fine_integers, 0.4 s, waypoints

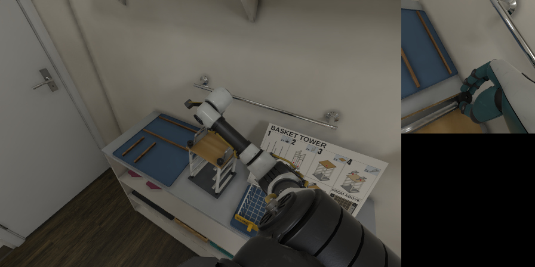R 480 -518 254, 0 0 -100, 76 -65 0, 16, tips 13 31 124, 23 61 125, 6 64 125, -10 43 56, -22 41 51. Base. Head -43 43. Camera 52 -62 786, 53 -50 -68, -68 -73 0
48008,-51822,25389,-28545,-13046,-52,1613,1265,3132,12365,2325,6071,12477,560,6420,12546,-997,4307,5585,-2167,4144,5068,0,0,0,-7509,7500

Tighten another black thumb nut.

47947,-51825,25385,-29260,-11415,87,84,2003,5399,11592,2145,5180,12165,545,4826,11847,-1037,4266,5583,-2113,4118,5089,-16,1,-3,-7492,7476
